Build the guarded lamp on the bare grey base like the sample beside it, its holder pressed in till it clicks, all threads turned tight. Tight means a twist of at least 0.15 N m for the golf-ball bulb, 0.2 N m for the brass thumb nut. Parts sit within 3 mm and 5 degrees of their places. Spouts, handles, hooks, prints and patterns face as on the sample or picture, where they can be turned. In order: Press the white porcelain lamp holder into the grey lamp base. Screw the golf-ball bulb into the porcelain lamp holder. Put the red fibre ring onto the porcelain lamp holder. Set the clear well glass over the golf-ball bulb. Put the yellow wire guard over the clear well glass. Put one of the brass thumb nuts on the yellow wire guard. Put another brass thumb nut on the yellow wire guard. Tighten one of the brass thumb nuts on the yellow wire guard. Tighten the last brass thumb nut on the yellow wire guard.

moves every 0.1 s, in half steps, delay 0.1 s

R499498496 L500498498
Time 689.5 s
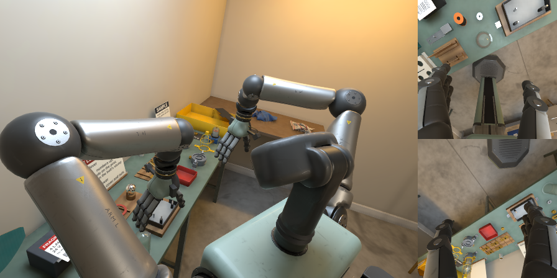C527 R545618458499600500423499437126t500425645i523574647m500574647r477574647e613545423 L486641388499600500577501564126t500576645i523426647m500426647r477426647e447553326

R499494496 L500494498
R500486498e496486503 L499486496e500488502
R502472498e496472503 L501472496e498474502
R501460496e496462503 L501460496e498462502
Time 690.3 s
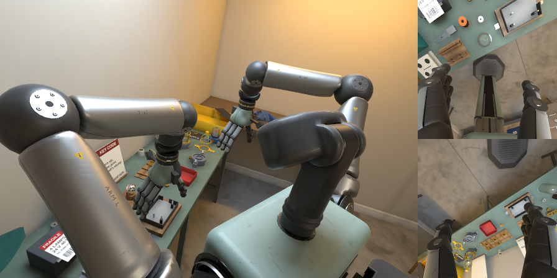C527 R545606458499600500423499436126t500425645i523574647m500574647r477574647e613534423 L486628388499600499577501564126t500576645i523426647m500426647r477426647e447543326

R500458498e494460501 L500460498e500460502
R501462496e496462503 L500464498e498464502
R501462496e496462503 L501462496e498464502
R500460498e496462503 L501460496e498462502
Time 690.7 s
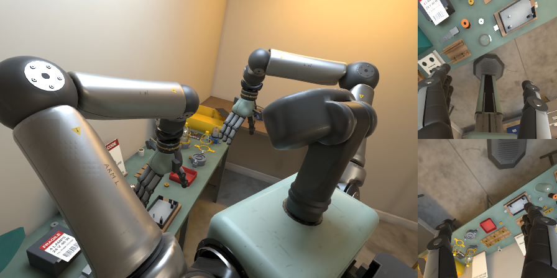C527 R545597458499600500423499436126t500425645i523574647m500574647r477574647e613525422 L486620388499600499577501564126t500576645i523426647m500426647r477426647e447534326

R499456496e494460503 L501458496e500460502
R499456496e494458501 L500458498e500460502
R501458496e496458501 L500458498e500460502
R501460496e496460503 L499460496e498462502
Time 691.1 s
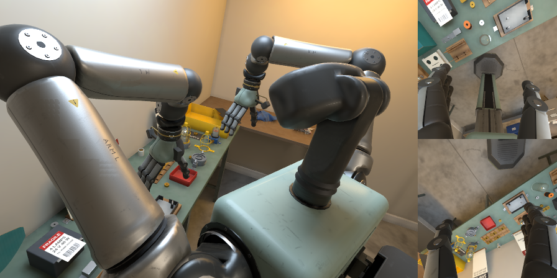C527 R545588458499600500423499437126t500425645i523574647m500574647r477574647e613516422 L486610388499600499577501564126t500576645i523426647m500426647r477426647e447525326

R500462498e497462505 L501462496e498462502
R500472498e497466509 L501472496e497466507
R501484496e497480507 L499486496e497482507
hold
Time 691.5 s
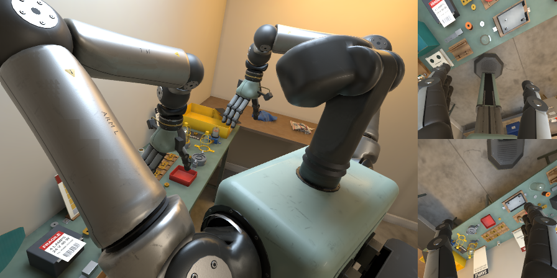C527 R545581458499600500423499437126t500425645i523574647m500574647r477574647e613508423 L486604388499600499577501564126t500576645i523426647m500426647r477426647e447517326

R499498496 L500498498
hold
hold
hold
B501499500
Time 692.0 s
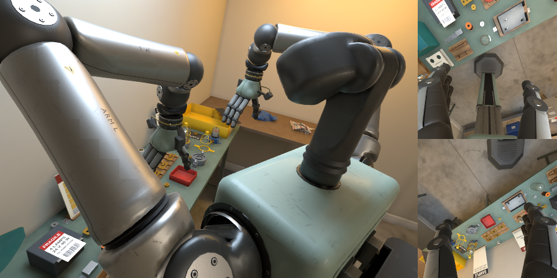C527 R545581458499600500423499437126t500425645i523574647m500574647r477574647e613507423 L486604388499600499577501564126t500576645i523426647m500426647r477426647e447516326

B503495501
B505490503
B508485505
B511481506
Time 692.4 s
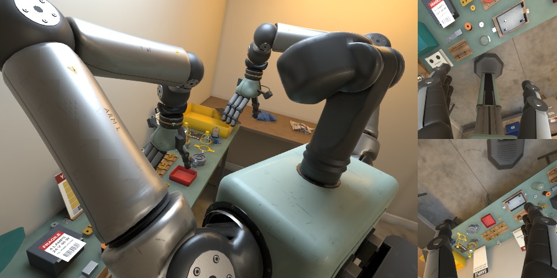C527 R545581460499600500423500436126t500425645i523574647m500574647r477574647e613507426 L487603390500600500576501564126t500576645i523426647m500426647r477426647e448516328

B515476507
B517471508
B519467510
B521464511
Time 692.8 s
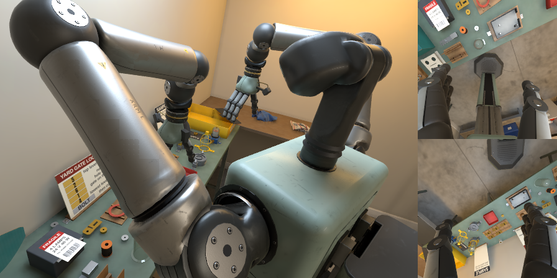C527 R546581472499600500425500434126t500425645i523574647m500574647r477574647e615507438 L489604401500600499575501566126t500576645i523426647m500426647r477426647e452516337

B524460512
B526456513
B528453514
R502500502 B529450515
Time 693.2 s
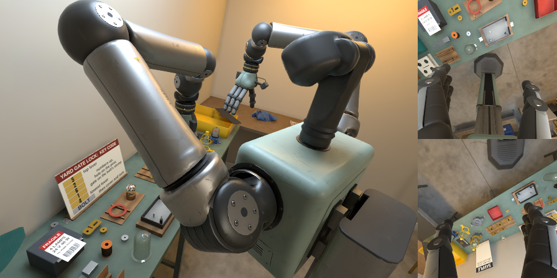C527 R548581492499600500427500431126t500425645i523574647m500574647r477574647e617507459 L494603418500600500572501569126t500576645i523426647m500426647r477426647e458516352

B531448516
B533445516
B535442517
B535441518
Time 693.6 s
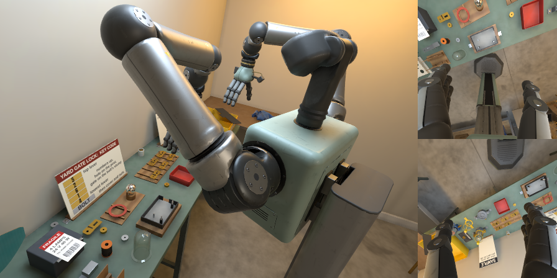C527 R548581517499600500431500428126t500425645i523574647m500574647r477574647e619507487 L498603441500600500569501572126t500576645i523426647m500426647r477426647e465516373

B536440518
B537438518
B537438519
B537438519
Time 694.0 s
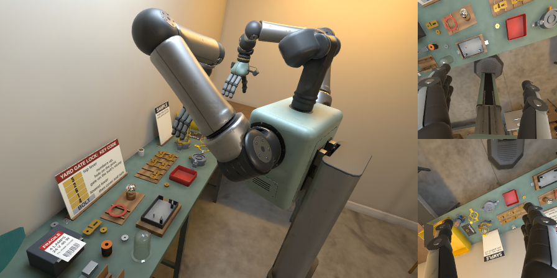C527 R548581546499600500435499424126t500425645i523574647m500574647r477574647e620507519 L501604467500600499565501576126t500576645i523426647m500426647r477426647e472516397

B538437519
B538437519
B537438518
B536440518
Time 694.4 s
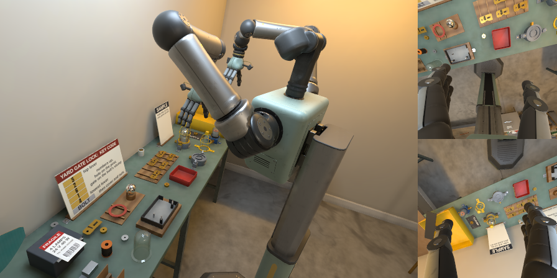C527 R545581575499600500439499420126t500425645i523574647m500574647r477574647e619507553 L503603494500600499560501580126t500576645i523426647m500426647r477426647e479516422

B535441518
B534442517
B533444516
B532448516
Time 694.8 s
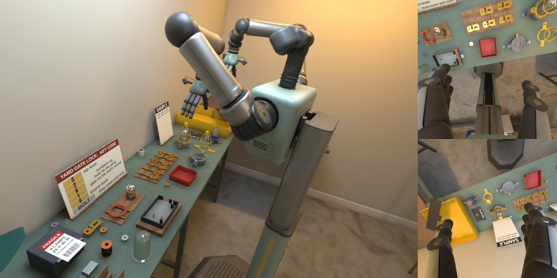C527 R541581603499600500444499417126t500425645i523574647m500574647r477574647e616507585 L504604519500600499556501583126t500576645i523426647m500426647r477426647e483516446

B530450515
B528453514
B526456513
B524460512
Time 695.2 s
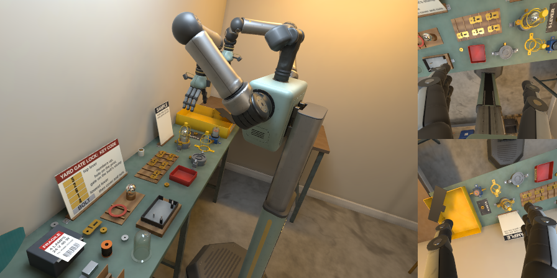C527 R536581626499600500447499415126t500425645i523574647m500574647r477574647e612507611 L503604540500600499552501585126t500576645i523426647m500426647r477426647e486516466

B521463511
B518468510
B517472509
B514476507
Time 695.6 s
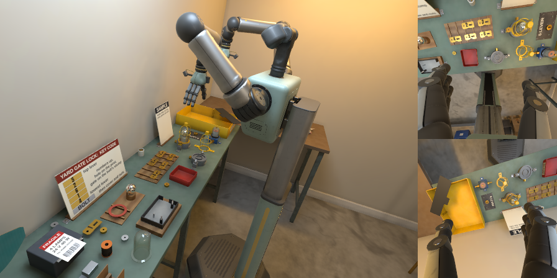C527 R533581641499600500450499413126t500425645i523574647m500574647r477574647e609507631 L502604555500600499549501587126t500576645i523426647m500426647r477426647e487516481

B511481505
B508486504
B506491503
B503495502
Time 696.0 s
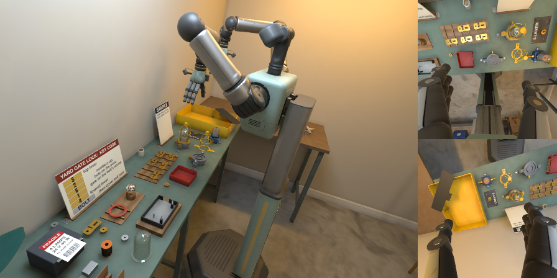C527 R530581649499600500452499412126t500425645i523574647m500574647r477574647e606507641 L501604563500600499548501588126t500576645i523426647m500426647r477426647e487516490

hold
hold
hold
hold
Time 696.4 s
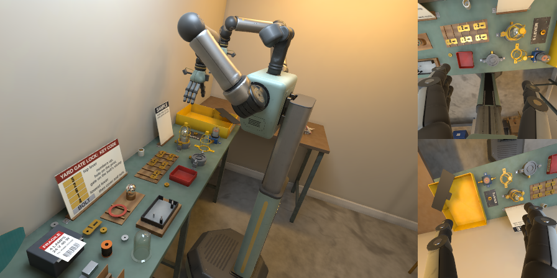C527 R530581649499600500452500412126t500425645i523574647m500574647r477574647e606507642 L501603563500600499548501588126t500576645i523426647m500426647r477426647e488516491

hold
hold
Li500494498r500494498
Li500485492r500485492
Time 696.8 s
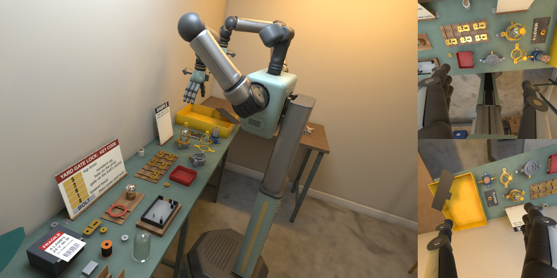C527 R530581650499600500452499412126t500425645i523574647m500574647r477574647e606507643 L501604563500600499548501588126t500576645i523426647m500426647r477426647e488516491

Li500484491r500484491
Li500478485r500478485
hold
Li500488492r500489492
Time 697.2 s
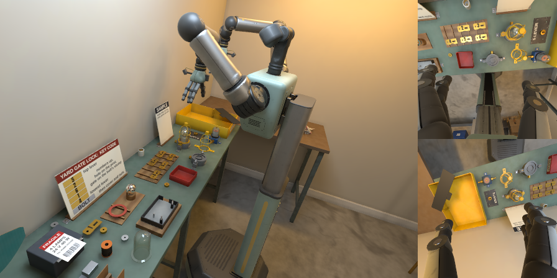C527 R530581650499600500452499412126t500425645i523574647m500574647r477574647e606507643 L501603563500600499548501588126t500576645i523405635m500426647r477405635e488516491

Li500496497r500496497
Li500498498r500498498
hold
Ri500506498r500506498
Ri500516492r500516492 Li500499500
Ri500516491r500516491
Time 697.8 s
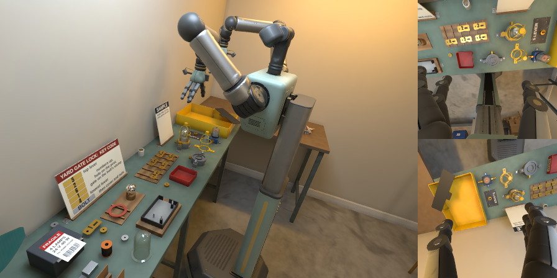C527 R530581650499600500452499412126t500425645i523577646m500574647r477577646e606507643 L501603563500600499548501588126t500576645i523398629m500426647r477398629e488516491

Ri500523485r500523485 Lr500500501
Ri500516489r500516489
Ri500511491r500511491 Lr500500501
hold
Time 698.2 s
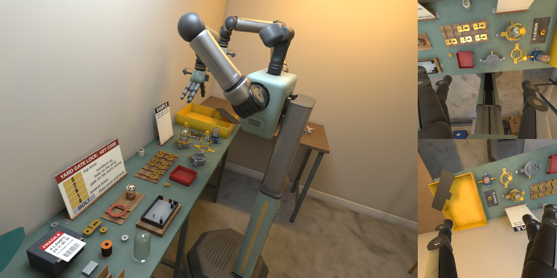C527 R530581650499600500452499412126t500424645i523600631m500574647r477600631e606507643 L501603563500600499548501588126t500576645i523397629m500426647r477397629e488516491

hold
R512526488494490515500t500502500m500498500e547526529 L491510497500484500500t500498500m500502500e504494501
R523556478489478532500t500506500m500495500 L481524497500466498500t500495500m500506500e500500502
R532570474488474540500t500509500m500492500 L477534498500452498500t500491500m500509500e484518503
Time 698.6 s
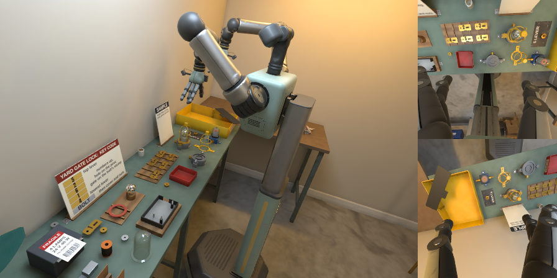C527 R531585648492600497457494410126t500425645i523598633m500572647r477598633e610509645 L499605563500600499540501592126t500574645i523397629m500427647r477399631e488515491

R532574474489472544500t500510500m500490500 L469542499500442498500t500490500m500510500e472534505
R526568473491474542500t500510500m500489500 L465544498499444496500t500490500m500510500e472536505
R518556475493480534500t500508500m500489500 L467540495500456498500t500492500m500510500
R514546475496484527500t500507499m500489499 L470534493500464498500t500493500m500511500
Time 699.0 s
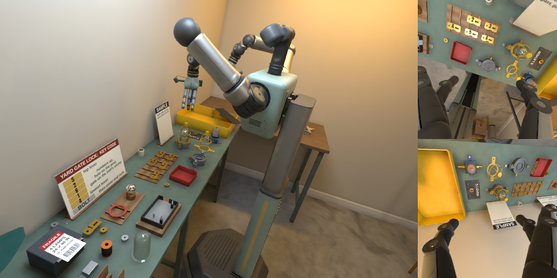C527 R537600643463592485480477405105t500437646i523598633m500560647r477598633e635536661 L493614563503600499501501600106t500563646i523397629m500440647r477399631e484521491

R514544477498486527500t500506499m500489499 L474532492502468498500t500494500m500511500
R516546477499484529500t500506500m500489500 L475532494502466500500t500494499m500511500
R514552475499482531500t500507500m500489500e517696495 L473536496500462500500t500493499m500511500
R512558474501482532500t500508500m500489500e523680466 L469542497500458498500t500492499m500511500
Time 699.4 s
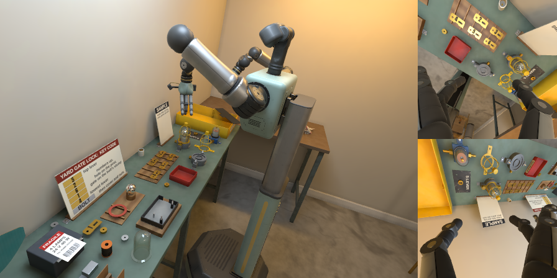C527 R539611638447582478498473404086t500444645i523598633m500547646r477598633e645572666 L487622562504600501475500597086t500556645i523397629m500453647r477399631e479527490

R512562472503482532500t500509500m500488500e537658441 L463546496502454498500t500492500m500512500
R496568464512480533500t500509500m500488500e544610434 L456554493502444498500t500491500m500505500
R478578455519478531500t500509500m500494500e543568440 L448566490504432497500t500491500m500505500
R459580450528476524500t500509500m500495500e509552466 L442574491504426499500t500491500m500504500e470570489
